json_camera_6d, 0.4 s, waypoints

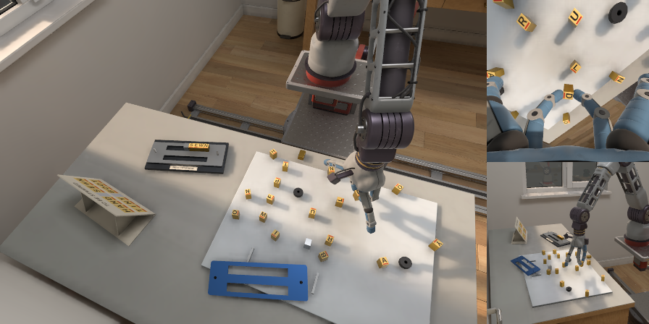R 280 82 737, 8 57 82, -34 -76 56, 126, tips 18 -98 131, 18 104 128, -18 15 150, -18 -15 150. Camera 758, -8 -57 -82
{"arm": {"position": [0.280, 0.082, 0.737], "rotation": [-0.937, 0.324, -0.128, -0.338, -0.756, 0.561], "gripper": 0.126, "thumb": [0.018, -0.098, 0.131], "index": [0.018, 0.104, 0.128], "middle": [-0.018, 0.015, 0.150], "ring": [-0.018, -0.015, 0.150]}}

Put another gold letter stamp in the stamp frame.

{"arm": {"position": [0.193, 0.054, 0.766], "rotation": [-0.939, 0.319, -0.128, -0.334, -0.760, 0.557], "gripper": 0.126, "thumb": [0.018, -0.098, 0.131], "index": [0.018, 0.104, 0.129], "middle": [-0.018, 0.004, 0.146], "ring": [-0.018, -0.005, 0.147]}}
